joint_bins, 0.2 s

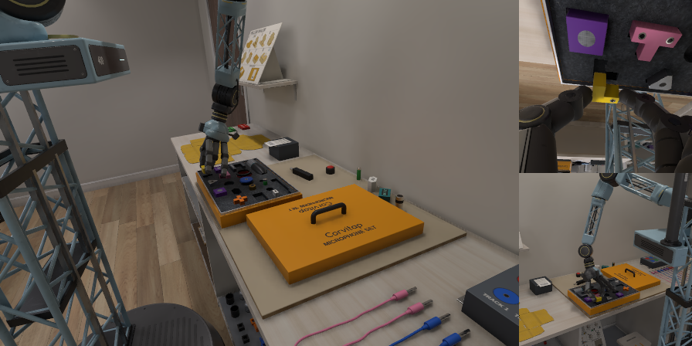R joints -23 69 22 111 -26 29 135, 345 329 856, -42 -13 -90, 27 -96 1, 32, tips 0 -28 176, 30 113 165, 0 27 179, -30 113 166. Torso joints 757. Base. Camera 353 -745 1242, 17 91 -39, 97 -22 -9

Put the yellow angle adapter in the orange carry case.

127 128 128 128 128 128 128 29 128 128 128 128 128 128 128 128 128 128 128 128 128 128 128 128
